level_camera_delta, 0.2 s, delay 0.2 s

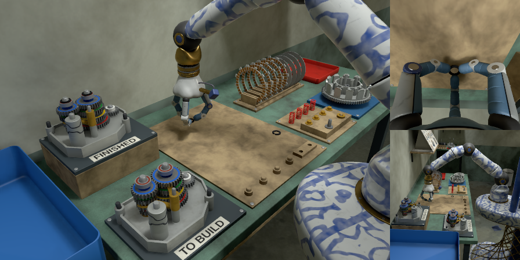R -29 490 871, -1 100 1, -95 -1 -30, 19, tips 0 -18 132, 14 8 132, -15 8 132. Base. Camera 528, -1 51 86, 100 3 0

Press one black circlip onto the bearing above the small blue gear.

R480455414500500500485t500505497i491494494m510495494 B500500500
